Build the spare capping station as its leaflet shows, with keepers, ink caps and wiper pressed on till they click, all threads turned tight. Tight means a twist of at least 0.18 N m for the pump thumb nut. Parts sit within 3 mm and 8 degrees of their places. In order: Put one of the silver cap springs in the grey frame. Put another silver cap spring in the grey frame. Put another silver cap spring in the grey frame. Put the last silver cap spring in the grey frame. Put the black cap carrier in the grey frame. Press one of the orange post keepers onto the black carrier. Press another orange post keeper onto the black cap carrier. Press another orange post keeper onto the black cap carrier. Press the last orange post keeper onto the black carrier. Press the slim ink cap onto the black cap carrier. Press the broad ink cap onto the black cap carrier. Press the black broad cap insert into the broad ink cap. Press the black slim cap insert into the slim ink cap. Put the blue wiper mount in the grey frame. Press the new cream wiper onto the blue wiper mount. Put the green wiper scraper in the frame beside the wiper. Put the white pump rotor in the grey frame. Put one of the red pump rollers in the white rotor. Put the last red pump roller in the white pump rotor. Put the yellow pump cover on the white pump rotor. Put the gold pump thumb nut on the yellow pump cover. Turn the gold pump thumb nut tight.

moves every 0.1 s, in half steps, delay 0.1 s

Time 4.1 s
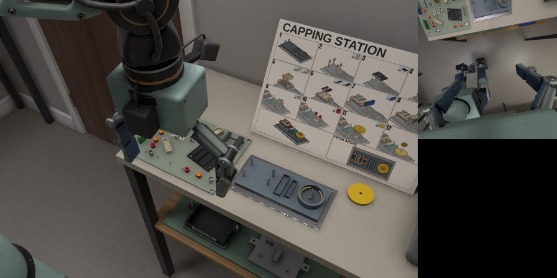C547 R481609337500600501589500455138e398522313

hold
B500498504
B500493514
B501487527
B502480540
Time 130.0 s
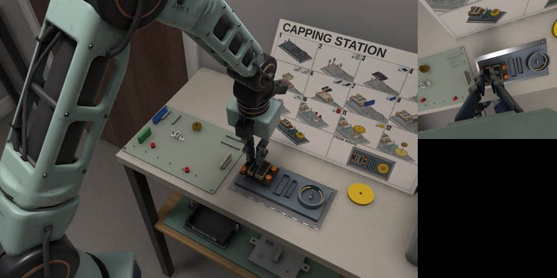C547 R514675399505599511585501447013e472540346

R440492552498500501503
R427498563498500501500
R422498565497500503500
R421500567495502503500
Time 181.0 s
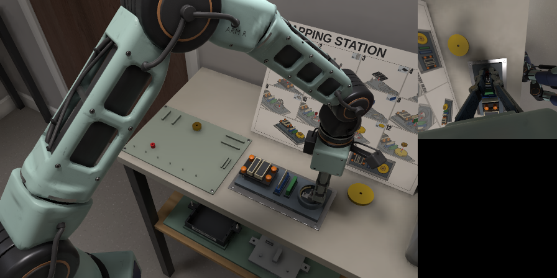C547 R549680373500600501462501407011e485553352

R500510500
R500508500
hold
hold
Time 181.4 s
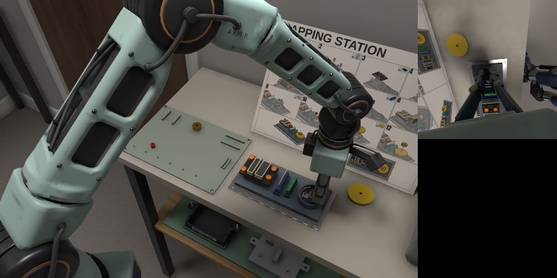C547 R549681373500600501462501407011e486554352

R500504500500500500510
R500504500500500500504
hold
hold
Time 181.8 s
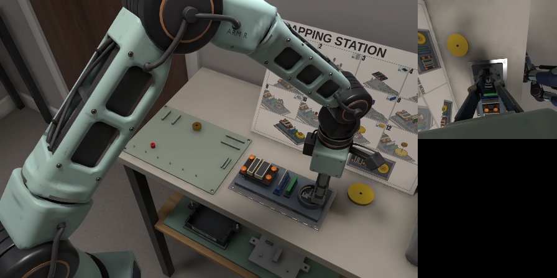C547 R549681373500600501462501407015e486554352

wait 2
R501488498
R496470501
R473462513500496500500
R447464527500494500500
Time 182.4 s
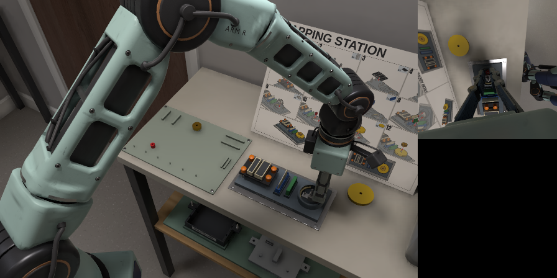C547 R548677374500600501462501407016e482550351

R425478539500492500500
R413492544500488500503
R408500547499486502500
R408500549499486502500
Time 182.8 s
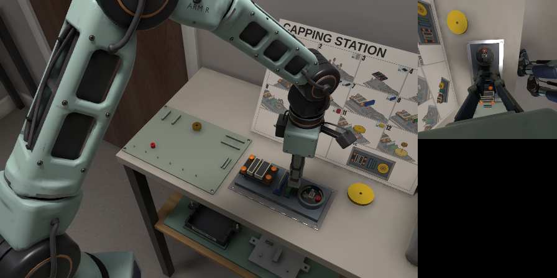C547 R531673382500600501470501405019e471543353

R408500547500486500500
R406500547500486500500
R408500547499484502500
R408500547499484502500
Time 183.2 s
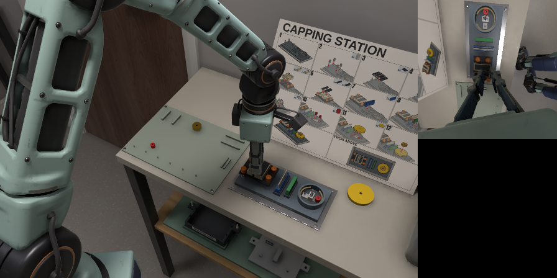C547 R510673392500600501480501402019e460540355

R408500549499484502500
R408500547499484502500
R408500547500484500500
R409500545500484500500
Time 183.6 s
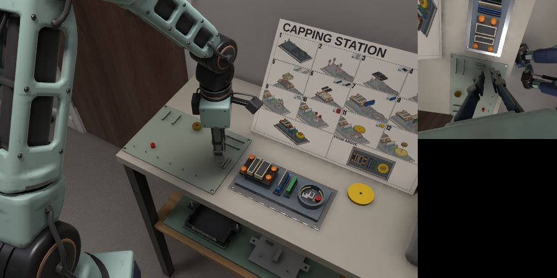C547 R490673403500600500493500400019e450538357

R406500549501484502500
R406500549501486502500
R410502548500486500500
R410504548500486500500
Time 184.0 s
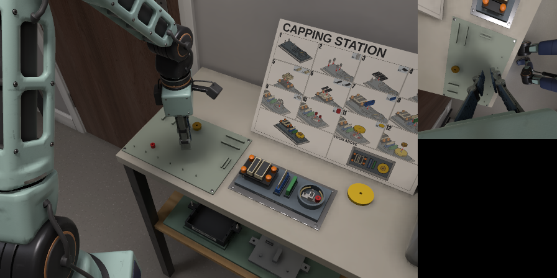C547 R469673413500600501504501400019e441539360

R418510542499490502500
R430518535501492502500
R452530524502494501500
R473534513502496501500
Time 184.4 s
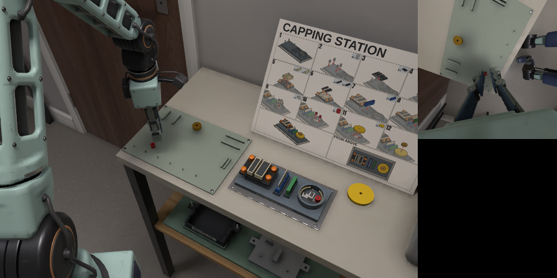C547 R452676421499600500512501401019e435542365

R490530506
R498522501500498500500e511512511
R500514500e510508507
R502508501e505504504
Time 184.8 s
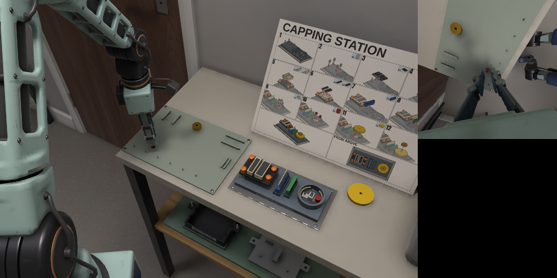C547 R450682423500600500514500401019e436545368

Re501502502
R500502500
hold
hold
hold
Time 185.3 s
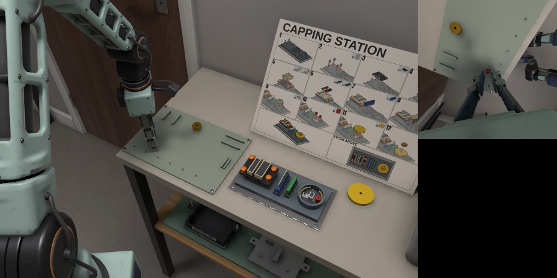C547 R450683423500600501514501401019e436545368

R500508500
R500516500
R500516500
R500512500
R500508500
